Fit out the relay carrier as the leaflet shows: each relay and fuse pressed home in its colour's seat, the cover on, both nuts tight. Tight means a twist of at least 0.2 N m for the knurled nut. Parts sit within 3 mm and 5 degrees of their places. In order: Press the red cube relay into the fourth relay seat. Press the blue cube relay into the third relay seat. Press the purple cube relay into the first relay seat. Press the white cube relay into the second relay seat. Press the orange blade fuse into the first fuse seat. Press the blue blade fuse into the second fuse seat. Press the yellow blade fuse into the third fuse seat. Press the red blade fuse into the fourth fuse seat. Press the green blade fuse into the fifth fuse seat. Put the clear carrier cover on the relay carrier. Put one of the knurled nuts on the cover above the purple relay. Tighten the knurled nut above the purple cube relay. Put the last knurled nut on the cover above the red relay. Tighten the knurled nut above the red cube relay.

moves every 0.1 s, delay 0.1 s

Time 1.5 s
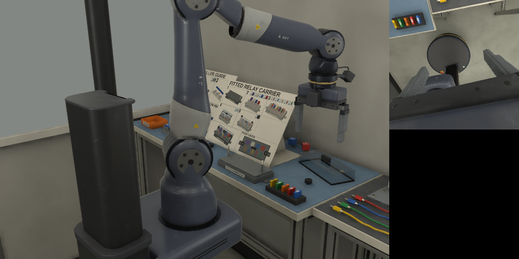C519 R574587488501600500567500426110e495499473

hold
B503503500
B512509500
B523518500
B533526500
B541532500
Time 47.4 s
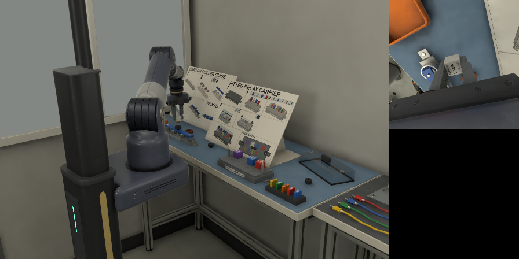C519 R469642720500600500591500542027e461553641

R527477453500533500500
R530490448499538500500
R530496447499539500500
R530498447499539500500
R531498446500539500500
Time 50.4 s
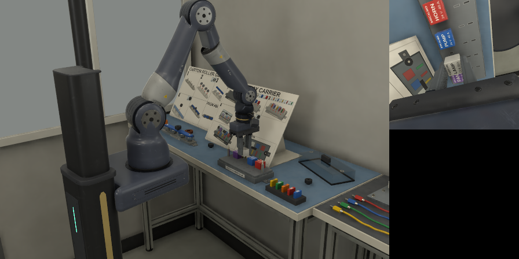C519 R539644597501600501417501444027e498514578

R500506500
R499505500
R500505500
R500504499
hold
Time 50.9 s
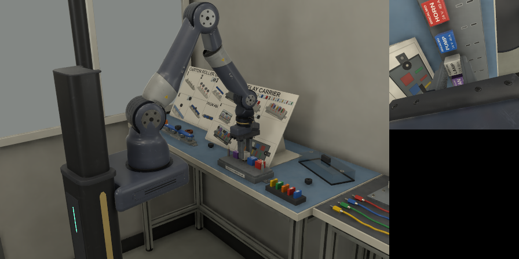C519 R540647598501600501418502444027e500515579

hold
R500508499
R500512499
R500513499
R500513499
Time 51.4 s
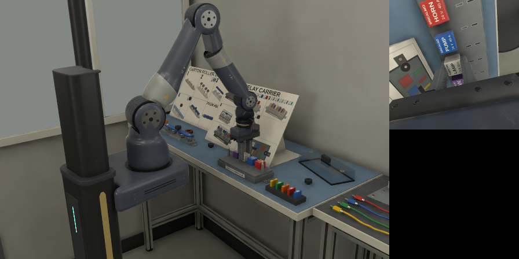C519 R540649598501600501417502444027e502516580

R500510499
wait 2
R500503499
R500497499
R500496499
hold
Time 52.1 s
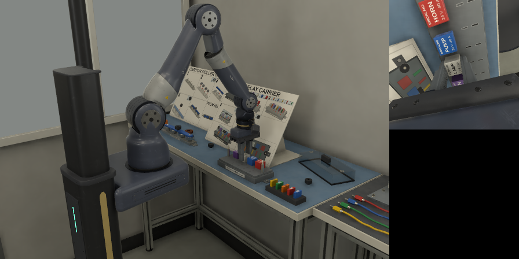C519 R540649598501600501417501444027e501516580

hold
R500496499500500500510
R500496499500500500504
R499497499
hold
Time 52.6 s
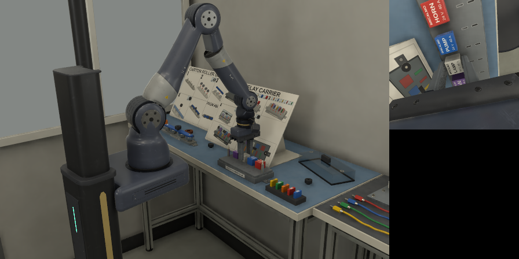C519 R540648597501600501417502444031e501516579

R499490500
R499472500
R506466486500492500500
R517477463500478500500
R523489450500467500500
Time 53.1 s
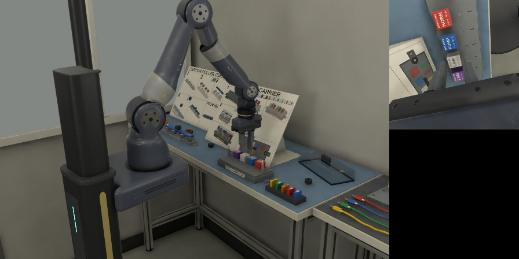C519 R543637590501600501427502431031e494510572

R523495450500462501500
R521498454500461501500
R521500455499460500500
R521501455499460500500
R521501454500460500500
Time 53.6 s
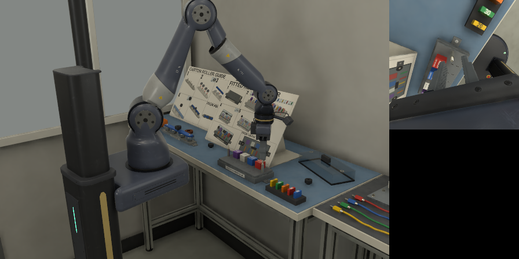C519 R554635566500600501485501401031e499511562

R521502455500461500500
R520504455499461500500
R518508460499467499500
R514513470500479499500
R508513482500490500500
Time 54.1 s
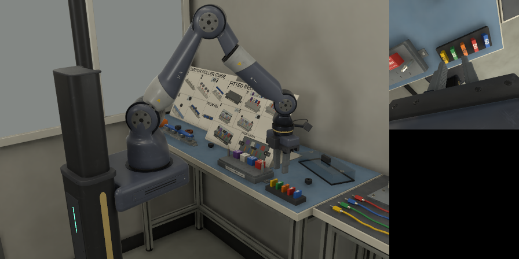C519 R565639542500600501552500415031e508518549

R503507492499496500500
hold
hold
hold
hold
hold
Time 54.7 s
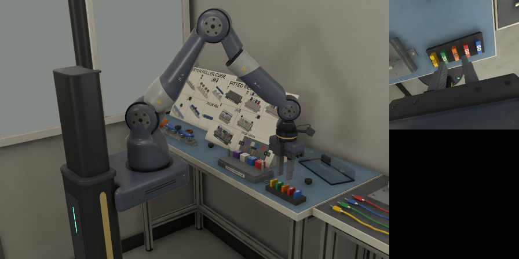C519 R565641539500600500555500416031e509519548

R499500502
hold
hold
hold
R500500500500500500484
hold
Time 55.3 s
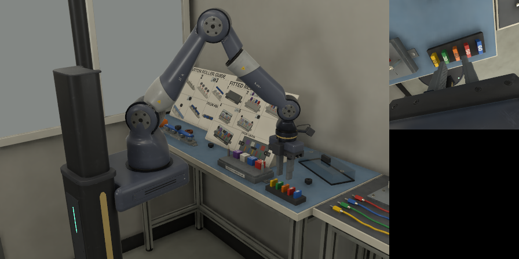C519 R565641540500600500555500416027e509519548

hold
hold
R500506499
R502518497500498500500
R503524497
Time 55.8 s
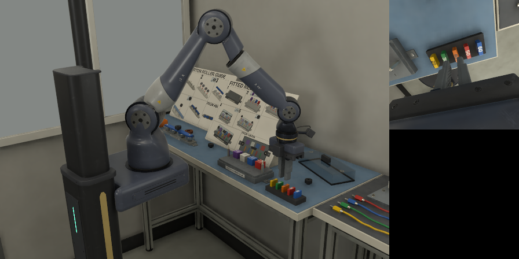C519 R566645539500600500556500417015e512522548

R501524498
R499517500
R499507500
hold
hold
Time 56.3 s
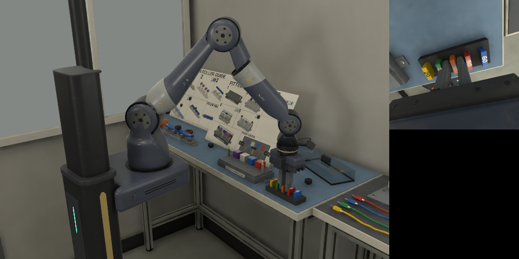C519 R566652539500600500556500417015e516526547

R500500500500499500485
hold
hold
hold
R499488500
R500469500
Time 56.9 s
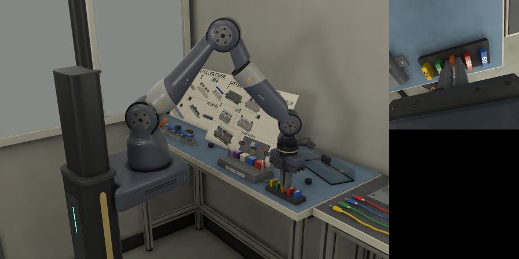C519 R566652539500600500557500418008e515525547

R494458508
R483457523
R473466537500500500500
R468480544
R467491546501500500500
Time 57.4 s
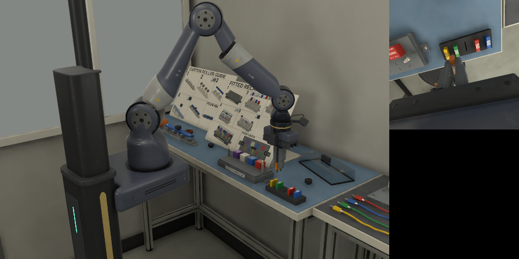C519 R559632551501600499557499418008e499511556

R465497548
R465500549
R465500549
R466500548
R466502547501501500500
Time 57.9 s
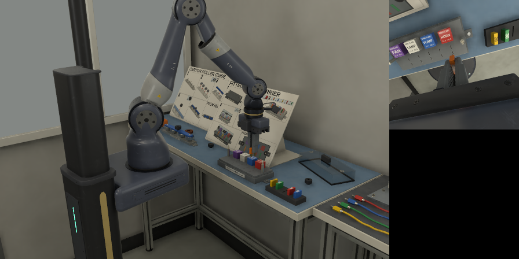C519 R540631578501600500557499418008e487506567

R467507547
R469516543500500500500
R477523533
R487528518
R496523507
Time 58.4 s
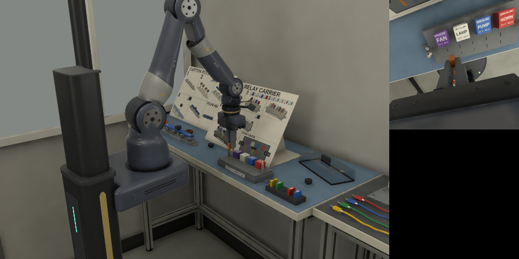C519 R526639600501600499556499417008e488509578

R499511502501500500500
hold
hold
R500500499
R500502499
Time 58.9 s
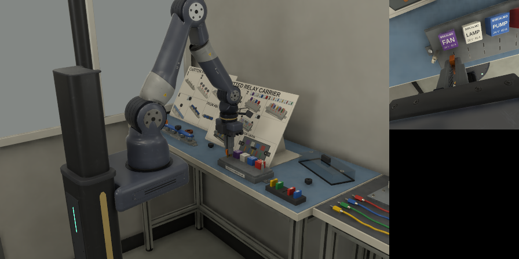C519 R525643601501600500556500417008e490510580

R499505498500500501500
R499506498
R500505499
R500505500
R500505500
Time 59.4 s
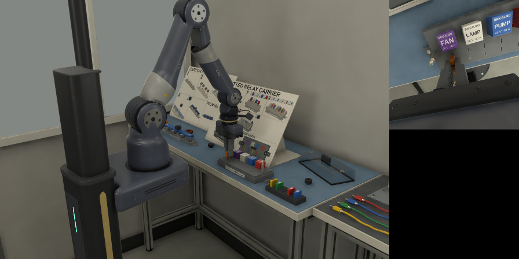C519 R525646601500600500556500417008e493512581

R500505500
hold
hold
hold
R499507500
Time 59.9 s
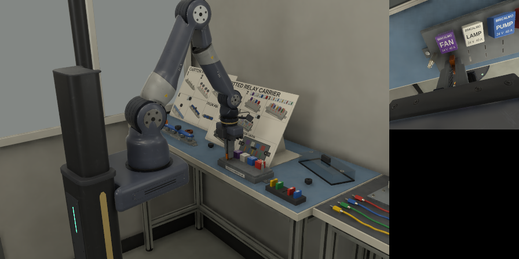C519 R525647600500600500556500417008e493512582

R499512500
R500512500
R500510500
R500508500
hold
hold
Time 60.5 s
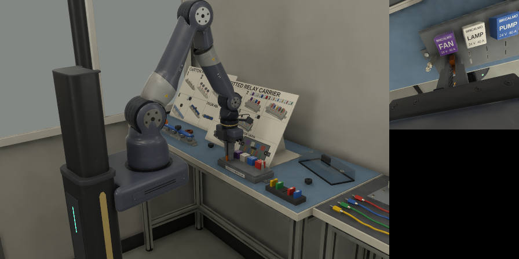C519 R525649600500600500556500417008e495513583

R499503500
R499499500
R499498500
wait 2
R499498500501500500510
R499498500501500500507
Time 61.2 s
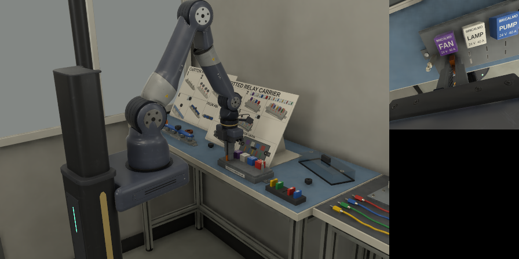C519 R525649600500600500557500418008e495513582

hold
hold
hold
hold
R500489500
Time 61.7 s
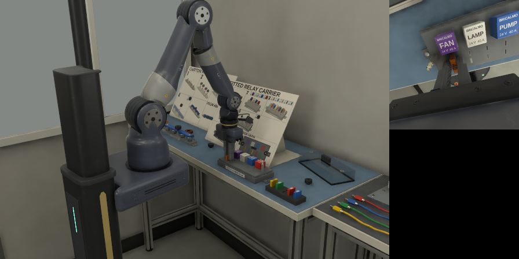C519 R525649601500600501556500417015e495513582

R501472499
R509466486
R525475463
R536487449
R538494447
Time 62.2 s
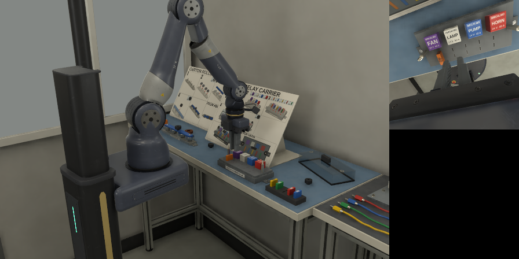C519 R534636587500600501556501417015e489507570

R535498449
R535500450
R536501449
R536501449
R535501449
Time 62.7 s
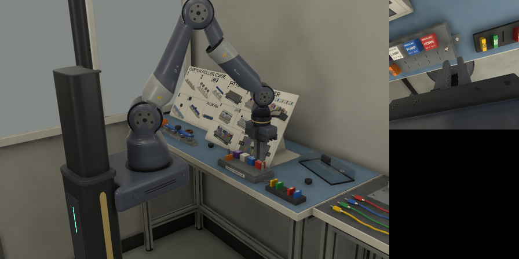C519 R553635559500600501556501417015e499511558

R535501450499499500500
R535502451
R534504452
R529509459
R521515469
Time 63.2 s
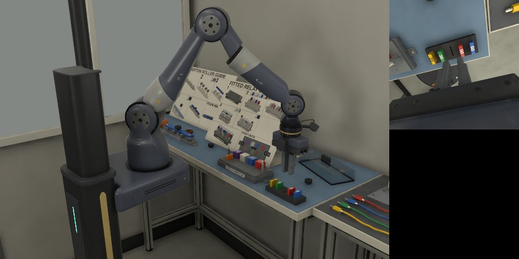C519 R571637533500600501557501418015e510521545

R512514483
R504506494
hold
hold
hold
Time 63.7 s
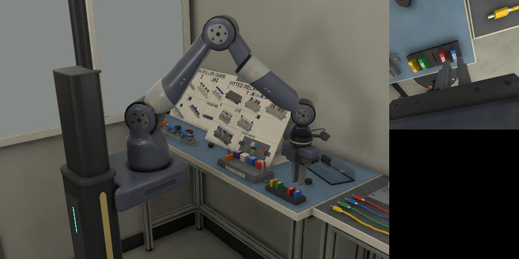C519 R574641528500600500557500418015e514524542

R500513500500501500500
R501525500
R500527500
R499521500
R499511500
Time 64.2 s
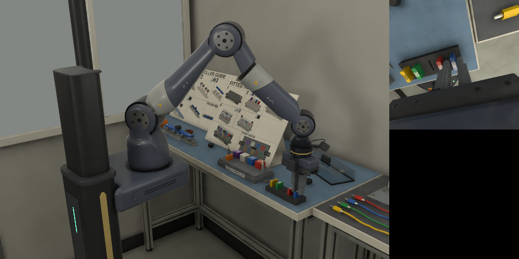C519 R574652528500600500556500417015e519530541

hold
hold
R499500500500500500485
hold
hold
hold
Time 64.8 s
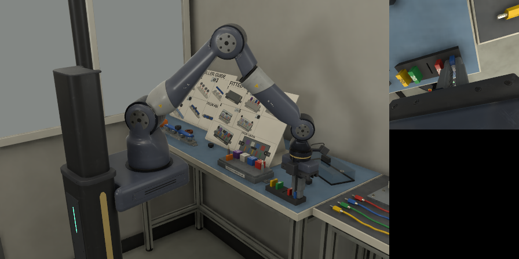C519 R574653528500600500556500417008e519530541

R500496500
R500478500
R498460503
R487455517
R475460533500500500500
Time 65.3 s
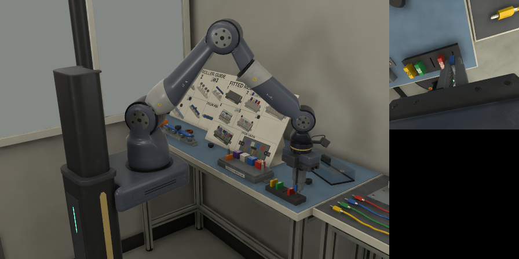C519 R574644528500600500556500417008e515525542

R468472544
R465487548
R464495550
R463499551
R463500551501500500500
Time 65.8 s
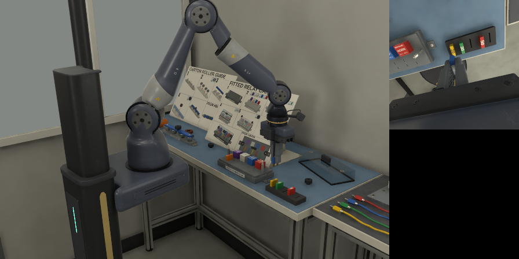C519 R556631555501600500556500417008e496510557

R463500551
R463501550501500500500
R464503550
R466510548
R470518543501500500500
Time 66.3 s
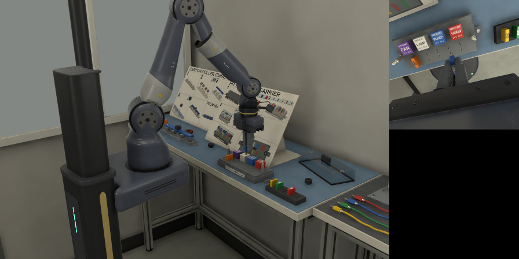C519 R537632583501600500556500417008e487506569

R479525529
R490527514
R497518504
R500506500
hold
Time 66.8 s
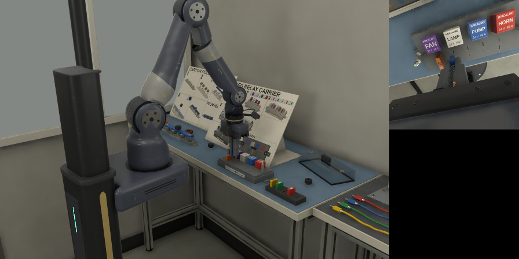C519 R529643594501600501556500417008e492510576

hold
R500500500
hold
R500502500
R500506499499500500500
R500508499
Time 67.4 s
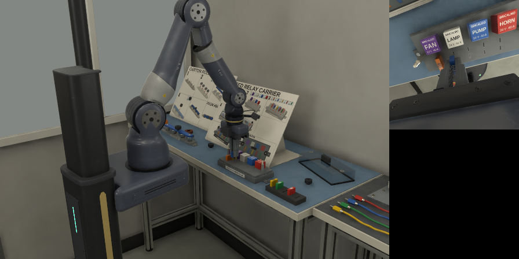C519 R529644594501600501557500417008e493511577

R500506500
R500505500
R500505500
R500505500
hold
